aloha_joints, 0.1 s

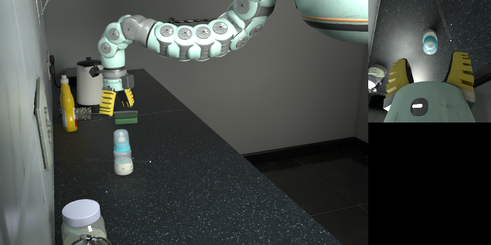R joints 18 12 -32 15 -51 -37 10, 631 137 207, 0 -1 -100, 0 -100 1, 71. Torso joints 828. Camera -65 1035 552, 44 -83 -33, -89 -46 -3
[0.305, 0.216, -0.556, 0.264, -0.883, -0.644, 0.179, 0.81, 0.828]

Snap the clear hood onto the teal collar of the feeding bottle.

done
